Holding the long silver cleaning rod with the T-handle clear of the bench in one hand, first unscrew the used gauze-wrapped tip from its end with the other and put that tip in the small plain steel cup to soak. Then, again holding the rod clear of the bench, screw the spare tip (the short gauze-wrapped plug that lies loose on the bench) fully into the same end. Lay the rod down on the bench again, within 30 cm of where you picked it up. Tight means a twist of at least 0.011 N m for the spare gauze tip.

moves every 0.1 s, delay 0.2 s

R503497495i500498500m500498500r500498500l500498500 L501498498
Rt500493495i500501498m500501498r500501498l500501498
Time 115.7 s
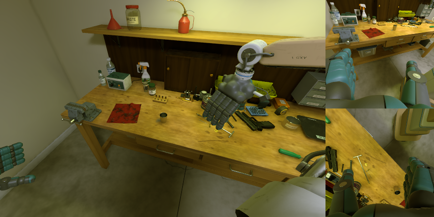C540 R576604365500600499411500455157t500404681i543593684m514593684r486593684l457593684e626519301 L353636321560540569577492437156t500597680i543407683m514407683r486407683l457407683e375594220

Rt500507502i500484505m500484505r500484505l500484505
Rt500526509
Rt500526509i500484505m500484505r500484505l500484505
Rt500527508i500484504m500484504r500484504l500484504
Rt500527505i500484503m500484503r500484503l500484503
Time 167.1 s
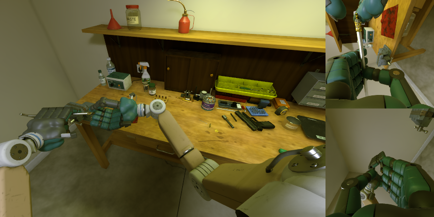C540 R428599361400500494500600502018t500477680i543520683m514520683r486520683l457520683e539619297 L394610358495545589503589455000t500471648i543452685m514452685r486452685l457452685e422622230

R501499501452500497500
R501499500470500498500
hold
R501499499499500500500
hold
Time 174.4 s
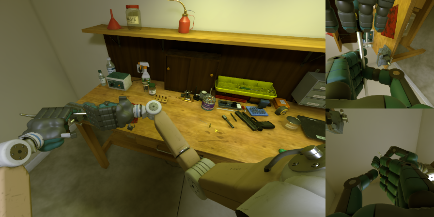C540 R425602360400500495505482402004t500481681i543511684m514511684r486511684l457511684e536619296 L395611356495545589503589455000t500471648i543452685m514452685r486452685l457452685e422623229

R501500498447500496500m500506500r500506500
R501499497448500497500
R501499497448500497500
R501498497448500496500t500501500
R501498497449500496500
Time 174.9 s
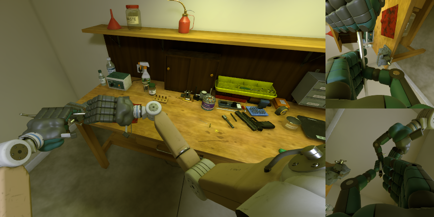C540 R425603360400500495503412453020t500475681i543521684m514521684r486521684l457521684e536619295 L395611356495545589502589455000t500471648i543452685m514452685r486452685l457452685e422623229

R501498497448500497500
R501498497448500497500
R501498497448500497500
R501497497448500497500
R501497497448500497500
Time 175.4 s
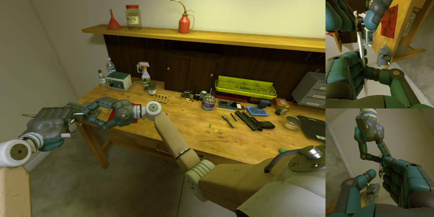C540 R425602359400500495497418557020t500476680i543521684m514521684r486521684l457521684e536620294 L395611356495545589502589455000t500471648i543452685m514452685r486452685l457452685e422623229

R501497498448500497500
R501497498449500497500
R501496499448500497500
R500496499448500497500
R500496500449500497500
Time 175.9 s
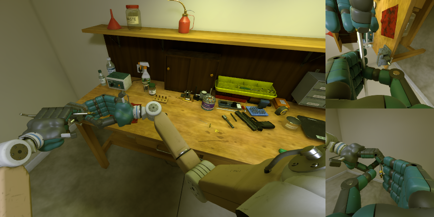C540 R425602358400500495495504600020t500476680i543521684m514521684r486521684l457521684e536620294 L395611356495545589502589455000t500471648i543452685m514452685r486452685l457452685e422623229

R501496500449500497500
R501497500448500497500
R501497500448500497500
R501497500449500497500
R501497500448500496500
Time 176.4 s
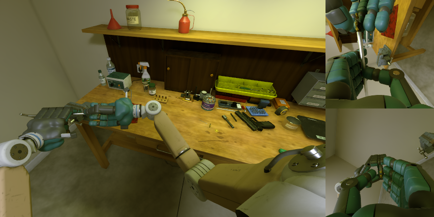C540 R424601359400500495497587550020t500476680i543521684m514521684r486521684l457521684e536619295 L395611356495545589502589455000t500471648i543452685m514452685r486452685l457452685e422623229

R501497501448500496500
R501497501448500497500
R501498502448500497500
R501499502452500497500
R501499501471500498500
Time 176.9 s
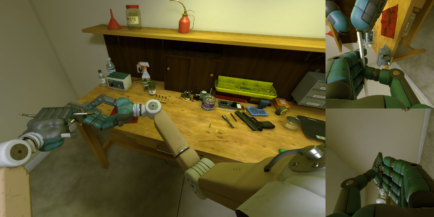C540 R424600360400500495502589454020t500476680i543521684m514521684r486521684l457521684e536619296 L395611356495545589502589455000t500471648i543452685m514452685r486452685l457452685e422623229

R501498499491500499500
R501498498499500500500
hold
Rt500511499i500493501m500493501r500493501l500493501
hold
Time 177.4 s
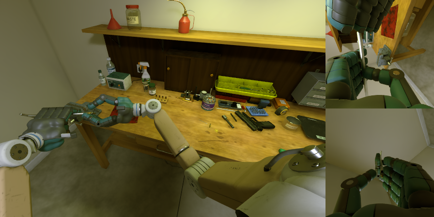C540 R424601360400500495504566425020t500476680i543521684m514521684r486521684l457521684e536619296 L395611356495545589502589455000t500471648i543452685m514452685r486452685l457452685e422623229

Rt500510499i500493500m500493500r500493500l500493500
Ri500494499m500494499r500494499l500494499
Ri500495499m500495499r500495499l500495499
Ri500493498m500493498r500493498l500493498
Ri500493498m500493498r500493498l500493498
Rt500503500i500493498m500493498r500493498l500493498
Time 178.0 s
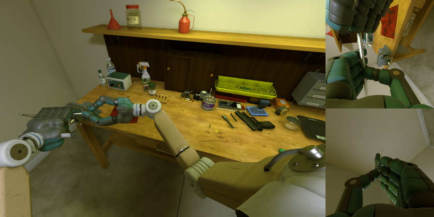C540 R424601360400500495504566425000t500486680i543512684m514512684r486512684l457512684e536619296 L395611356495545589503589455000t500471648i543452685m514452685r486452685l457452685e422623229

Ri500495498m500495498r500495498l500495498
Rt500505499i500499499m500498499r500499499l500499499
Rt500507499i500502500m500502500r500502500l500502500
Rt500508498i500505501m500505501r500505501l500505501
Rt500508497i500506501m500506501r500506501l500507501
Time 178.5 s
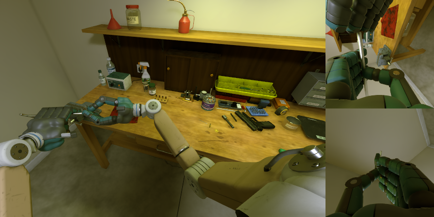C540 R424601360400500495504566425000t500486680i543508683m514508683r486508683l457508683e536619296 L395611356495545589503589455000t500471648i543452685m514452685r486452685l457452685e422623229

R501498499504500500500
R501497498522500501500
R501497496542500503500
R501498495551500504500t500493501i500493499m500493499r500493499l500493499
R501498495552500504500t500489502i500492499m500492499r500492499l500492499
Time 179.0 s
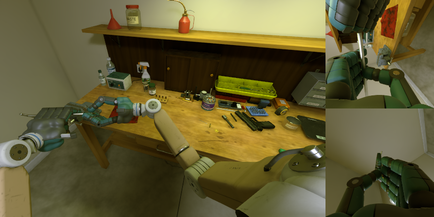C540 R424600361400500495503576435000t500491679i543515684m514515684r486515684l457515684e536619296 L395611356495545589502589455000t500471648i543452685m514452685r486452685l457452685e422623229

R501498496552500503500t500486502
R501498496552500503500t500488501i500493499m500493499r500493499l500493499
R501498496553500504500t500497500i500496499m500496499r500496499l500496499
R501499496553500504500t500505499i500499500m500499500r500499500l500499500
R501499496552500504500t500508499i500504500m500504500r500504500l500504500
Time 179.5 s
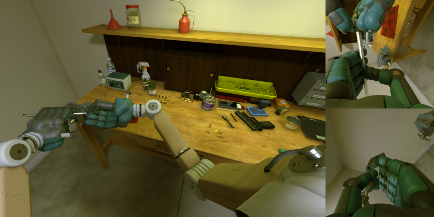C540 R424600359400500495499596528002t500480681i543508683m514508683r486508683l457508683e536619295 L395611356495545589503589455000t500471648i543452685m514452685r486452685l457452685e422623229

R501500496551500504500i500507500m500507500r500507500l500507500
R501501497552500503500t500505499
R501501498552500503500t500503500i500507500m500507500r500507500l500507500
R502501499553500503500t500502500i500504500m500504500r500504500l500504500
R502502499552500503500i500501500m500501500r500501500l500501500
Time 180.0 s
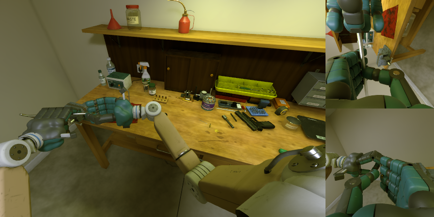C540 R424600359400500495495518598002t500486680i543513683m514513683r486513683l457513683e535619295 L394610358495545589503589455000t500471648i543452685m514452685r486452685l457452685e422622230

R501502500552500503500i500496501m500496501r500496501l500496501
R501501500552499504500i500494501m500494501r500494501l500494501
R501500501553499504500i500494501m500494501r500494501l500494501
R501500502552500503500i500493500m500493500r500493500l500493500
R501500502552501503500i500494499m500494499r500494499l500494499
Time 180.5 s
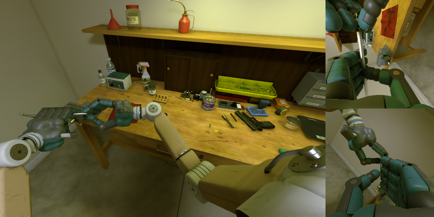C540 R424602360400499494497426567000t500487680i543512684m514512684r486512684l457512684e535619296 L394611358495545589503589455000t500471648i543452685m514452685r486452685l457452685e422622230

R501499501552500503500t500502499i500495497m500495497r500495497l500495497
R501499501552500503500t500503498i500500498m500500498r500500498l500500498
R501498502552500503500t500505497i500506499m500506499r500506499l500506499
R501498502552500504500t500507497i500506499m500506499r500506499l500506499
R501497502552500504500
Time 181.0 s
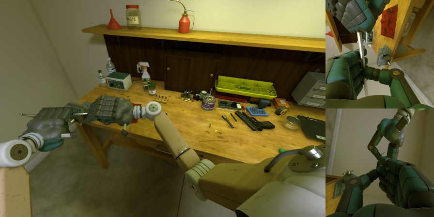C540 R424602361400500494502403474000t500486680i543509683m514509683r486509683l457509683e535619297 L394611358495545589502589455000t500471648i543452685m514452685r486452685l457452685e422622230

R501496501552500503500t500500501i500498500m500498500r500498500l500498500
R501495500552500503500t500497502i500494501m500494501r500494501l500494501
R502495499552500504500t500495503
R502495499548501504500t500495503i500494501m500494501r500494501l500494501
R501496500529501502500t500497502i500496500m500496500r500496500l500496500
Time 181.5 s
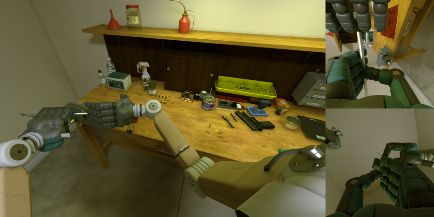C540 R424602361400500494505460408000t500488679i543512683m514512683r486512683l457512683e536619297 L395611356495545589502589455000t500471648i543452685m514452685r486452685l457452685e422623229

R501497500510500500500t500501500i500498499m500498499r500498499l500498499
hold
hold
R502498499
R504498499
hold
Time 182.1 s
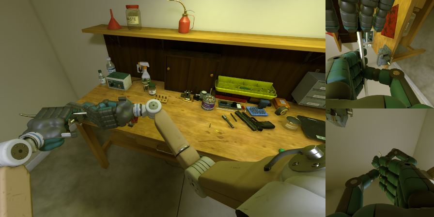C540 R425602361400500494506507400000t500484682i543509684m514509684r486509684l457509684e536618297 L395611356495545589503589455000t500471648i543452685m514452685r486452685l457452685e422623229

hold
hold
R502498498i500501500m500501500r500501500l500501500
Rt500499500i500499500m500499500r500499500l500499500
R502498497i500501500m500501500r500501500l500501500
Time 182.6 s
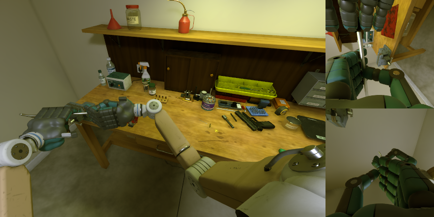C540 R425602361400500495505506400000t500485682i543509684m514509684r486509684l457509684e536619297 L395611356495545589503589455000t500471648i543452685m514452685r486452685l457452685e423623229

R502498497496500500500t500498500i500501500m500501500r500501500l500501500
R502499498478500499500t500497500i500503500m500503500r500503500l500503500
R501500498458500498500t500496500i500503500m500503500r500503500l500503500
R501500498449500497500t500493499i500509499m500509499r500509499l500509499
R501500498448500496500t500493499i500510499m500510498r500510499l500510499
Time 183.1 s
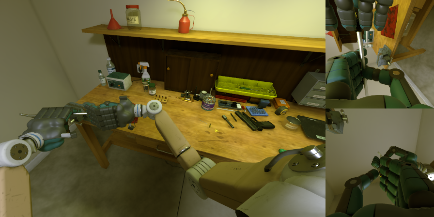C540 R425601362400500494506492401002t500483682i543511684m514511684r486511684l457511684e536618298 L394610358495545589503589455000t500471648i543452685m514452685r486452685l457452685e422622231

R501500498448500496500m500509499
R500499497448500497500i500504500m500504500r500504500l500504500
R500499497448500497500
R501499497448500497500
R501499497448500497500
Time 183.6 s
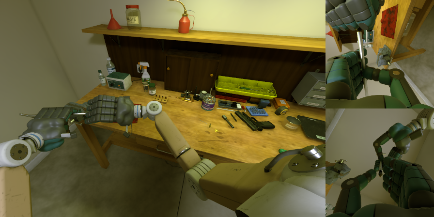C540 R425602360400500495502408462020t500476681i543521683m514521683r486521683l457521683e536619295 L395611356495545589502589455000t500471648i543452685m514452685r486452685l457452685e422623229

R501498497448499497500
R501497497448499497500
R501497497448500496500
R501497497449500496500
R501497497448500497500
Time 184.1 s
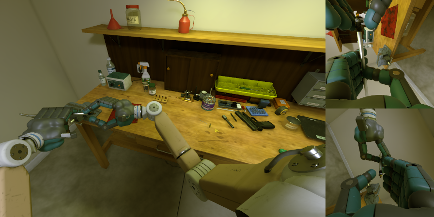C540 R425602359400500495498413549021t500475681i543521684m514521684r486521684l457521684e536620295 L395611356495545589502589455000t500471648i543452685m514452685r486452685l457452685e422623229

R500497498448500497500
R500496498448500497500
R501496498448500497500
R501496499448500497500
R501496500448500497500
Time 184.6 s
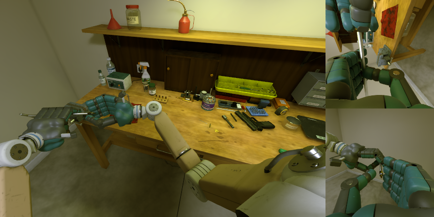C540 R425602358400500495495504600021t500475681i543521684m514521684r486521684l457521684e536620294 L395611356495545589502589455000t500471648i543452685m514452685r486452685l457452685e422623229

R500497500448500497500
R500497500449500496500
R501497500449500496500
R501497500448500497500
R501497500448500497500
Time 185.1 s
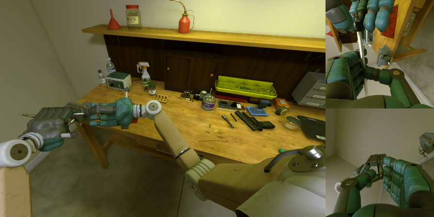C540 R425601359400500494497587550021t500475681i543521684m514521684r486521684l457521684e536619295 L395611356495545589502589455000t500471648i543452685m514452685r486452685l457452685e422623229

R500497501448500497500
R500497501449500496500
R501498502448500496500
R501499502452500497500
R501499500470500498500
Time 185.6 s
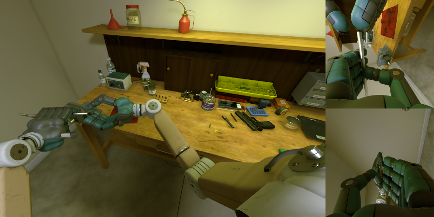C540 R425600360400500494502589454021t500475681i543521684m514521684r486521684l457521684e536619296 L395611356495545589502589455000t500471648i543452685m514452685r486452685l457452685e422623229

R501498499
hold
hold
Rt500512499i500493501m500493501r500493501l500493501
R501498499500500500500
Ri500493500m500493500r500493500l500493500
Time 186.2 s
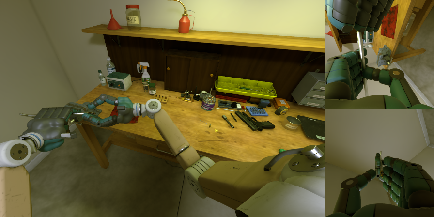C540 R425601361400500495504566425021t500475681i543521684m514521684r486521684l457521684e536619297 L395611356495545589502589455000t500471648i543452685m514452685r486452685l457452685e422623229

Ri500494499m500494499r500494499l500494499
Ri500491498m500491498r500491498l500491498
Ri500490498m500490498r500490498l500490498
Ri500490497m500490497r500490497l500490497
Rt500502499i500493498m500493498r500493498l500493498
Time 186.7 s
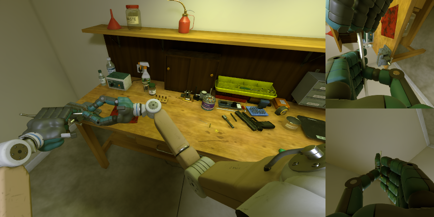C540 R425601361400500494504566425000t500486680i543512684m514512684r486512684l457512684e536618297 L395611356495545589503589455000t500471648i543452685m514452685r486452685l457452685e422623229

Rt500504498i500498498m500498498r500498498l500498498
Rt500506497i500502499m500502499r500502499l500502499
Rt500508497i500507500m500507500r500507500l500507500
R501498499t500509497i500508501m500508501r500508501l500508501
R501498498504500500500i500509502m500509502r500509502l500509502
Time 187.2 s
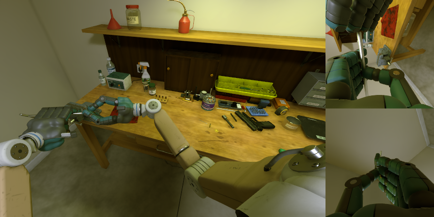C540 R425601361400500494504566425000t500486680i543507683m514507683r486507683l457507683e536618297 L395611356495545589503589455000t500471648i543452685m514452685r486452685l457452685e422623229

R501498497522500502500
R502497496541500503500
R502498496550500503500t500492503i500492500m500492500r500492500l500492500
R502498496551500504500t500487504i500493500m500493500r500493500l500493500
R501498496552500504500t500484504
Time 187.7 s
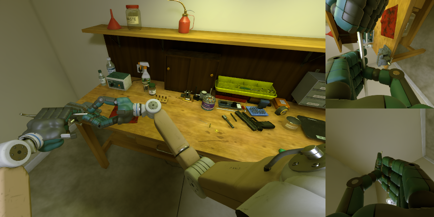C540 R424600360400500495503582443000t500492678i543518684m514518684r486518684l457518684e536619296 L395611356495545589502589455000t500471648i543452685m514452685r486452685l457452685e422623228

R501498496552500504500t500485504i500491499m500491499r500491499l500492499
R501498495552500504500t500498500i500492498m500492498r500492498l500492498
R501499495551500504500t500506499i500492497m500492497r500492497l500492497
R501499496552500503500t500509497i500498497m500498497r500498497l500498497
R501500496551500503500t500508498i500504499m500504499r500504499l500504499
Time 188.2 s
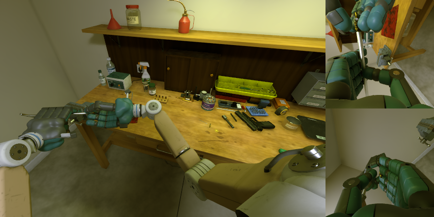C540 R425600359400500495497589546005t500478682i543508684m514508684r486508684l457508684e536619295 L395611356496545589503589455000t500471648i543452685m514452685r486452685l457452685e422623229

R501501497552500504500t500507497i500506499m500506499r500506499l500506499
R502501498551500504500t500509497i500507500m500507500r500507500l500507500
R502501498551500503500t500510496i500507501m500507501r500507501l500507501
R502501499551500503500t500510497i500506502m500506502r500506502l500506502
R502501500551500503500t500507498i500501502m500501502r500501502l500501502
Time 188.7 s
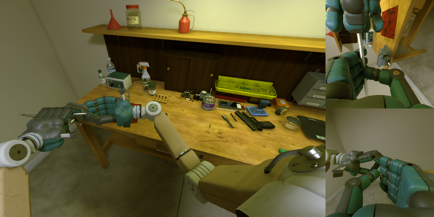C540 R424601360400499495495510599000t500487680i543512682m514512682r486512682l457512682e535619295 L394610358496545589503589455000t500471648i543452685m514452685r486452685l457452685e422622230

R502501501552500503500t500503500i500494501m500494501r500494501l500494501
R501500502552500504500t500498501i500494501m500494501r500494501l500494501
R501499502552500504500
R501499501552500503500t500496500i500497498m500497498r500497498l500497498
R501499501552500503500t500495500
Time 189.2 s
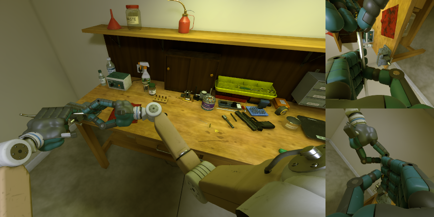C540 R424602360400499495497423563000t500491679i543514685m514514685r486514685l457514685e535619296 L394610358495545589503589455000t500471648i543452685m514452685r486452685l457452685e422622231

R501499502551500503500t500495500i500500498m500500498r500500498l500500498
R501499502547500503500i500499498m500499498r500499498l500499498
R502498501530500502500t500499499
R504498500t500502500
R506498499t500503500i500500501m500500501r500500501l500500501
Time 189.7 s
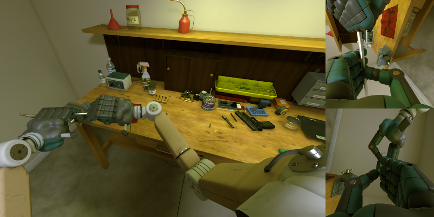C540 R424602362400500494502404472001t500484680i543511683m514511683r486511683l457511683e536618297 L394611358495545589503589455000t500471648i543452685m514452685r486452685l457452685e422622230

R508498499t500505500i500501502m500501502r500501502l500501502
R510498499t500507500i500500502m500500502r500500502l500500502
R510499499500500500500t500508499i500500502m500500502r500500502l500500502
R506499499t500507499
Ri500499500m500499500r500499500l500499500
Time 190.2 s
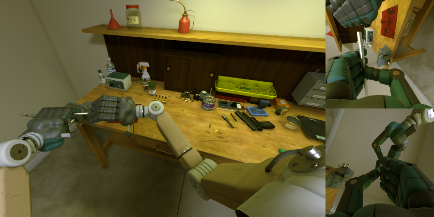C540 R427603360400500495502407463000t500486680i543512683m514512683r486512683l457511683e539620295 L395611356495545589502589455000t500471648i543452685m514452685r486452685l457452685e422623229

Rt500503498i500498498m500498498r500498498l500498498
hold
hold
hold
R515499501500500499500
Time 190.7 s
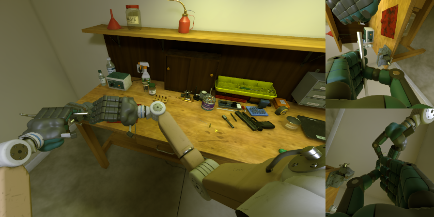C540 R429603360400500495502407463000t500490680i543512684m514512684r486512684l457512684e540620295 L395611356495545589502589455000t500471648i543452685m514452685r486452685l457452685e422623229

R527502504498500496500
R528509511495501490500
R521514518493502484500
R518517522492503481500
R518518524491504481500
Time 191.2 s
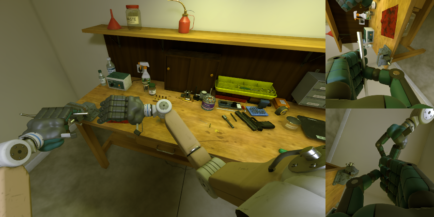C540 R437605365400507495495406467000t500489679i543512684m514512684r486512684l457512684e547619300 L395610358495545589503589455000t500471648i543452685m514452685r486452685l457452685e422622230

R521517524491506481500
R525517525491508481500
R528517526492509481500
R530516526492510482500
R532517527492511482500
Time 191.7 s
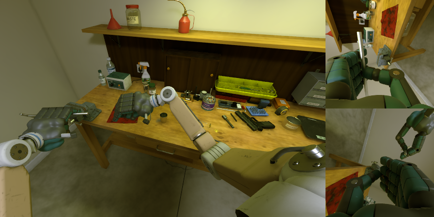C540 R449617376409541500459410486000t500489679i543512684m514512684r486512684l457512684e552613309 L395611356495545589502589455000t500471648i543452685m514452685r486452685l457452685e422623228

R534516527493512483500
R536516527494514483500
R538516526494514484500
R540516526494515485500
R540515526495516485500
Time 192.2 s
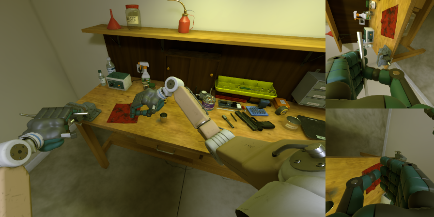C540 R468628392428569509432427511000t500489679i543512684m514512684r486512684l457512684e556605317 L395611356495545589502589455000t500471648i543452685m514452685r486452685l457452685e422623228

R542516525496517485500
R541515523496517487500
R540514521497516488500
R536512518498515489500
R529509513499512491500
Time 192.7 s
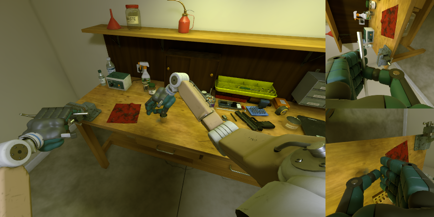C540 R491638407453587518423450541000t500489679i543512684m514512684r486512684l457512684e559600322 L395611356495545589502589455000t500471648i543452685m514452685r486452685l457452685e422623228

R522505509499509493500
R511502504500505496500
hold
hold
hold
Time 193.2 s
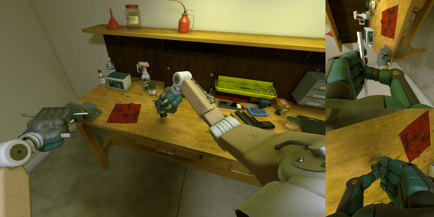C540 R506643414470593522427463557000t500489679i543512684m514512684r486512684l457512684e560597324 L395611356495545589502589455000t500471648i543452685m514452685r486452685l457452685e422623228

hold
hold
hold
R498497497
hold
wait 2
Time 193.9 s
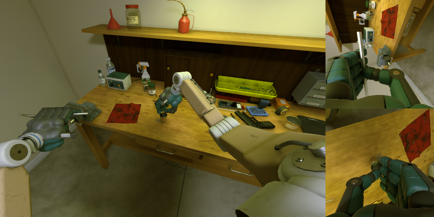C540 R505644414470593523427463557000t500489679i543512684m514512684r486512684l457512684e560597324 L395611356495545589502589455000t500471648i543452685m514452685r486452685l457452685e422623228

R500501499499499499500
R500504499498498498500
R499506499498497497500
R499507499498497496500
R498507499498497496500
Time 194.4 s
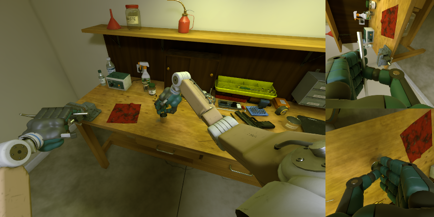C540 R505645414471593522426464557000t500489679i543512684m514512684r486512684l457512684e558597325 L395611356495545589502589455000t500471648i543452685m514452685r486452685l457452685e422623228

R498507499498497496500
R499506499498497497500
R500504498498498497500
R500501498
hold
